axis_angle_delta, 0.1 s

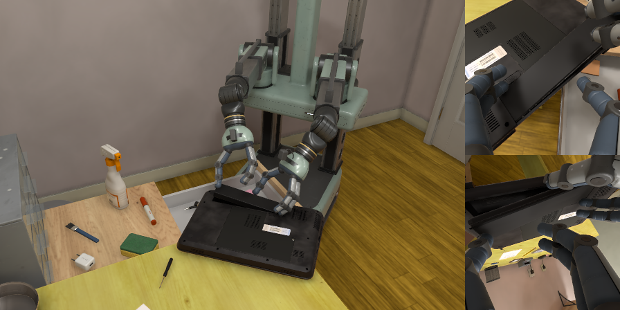R 843 146 338, 57 45 -69, -33 89 31, 58, tips 0 -73 143, 12 2 145, -12 2 145. L 831 220 288, 67 -35 -65, -51 -86 -7, 91, tips 0 54 146, 12 -53 147, -12 -53 146. Camera 1652 529 1000, -74 -38 -55, -46 89 1

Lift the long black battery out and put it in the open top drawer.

right position: -0.1 0.7 -0.1; rotation: 0.77 0.11 0.63 0.8; gripper: 4.3; thumb: 0.0 1.6 0.4; index: 0.0 0.0 0.0; middle: 0.0 0.0 0.0
left position: 0.3 -1.4 -0.7; rotation: -0.48 0.26 0.84 3.9; gripper: 10.1; thumb: 0.0 1.5 0.0; index: 0.0 -1.5 0.0; middle: 0.0 2.2 0.6
